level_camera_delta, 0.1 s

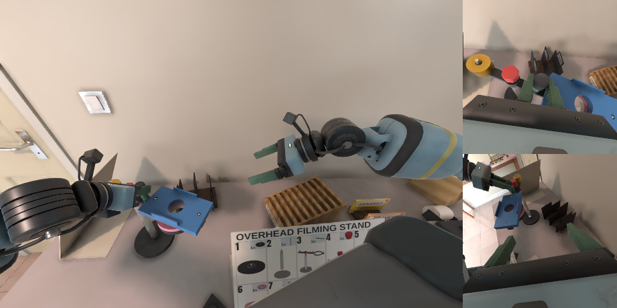R 70 279 337, -80 56 20, 24 1 97, 105. L -257 332 301, 12 64 76, 99 -1 -15, 25. Base. Head -21 35. Camera 654, 0 57 82, 100 0 0

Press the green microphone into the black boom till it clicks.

R499500501 L499518501497500500475 B500500500
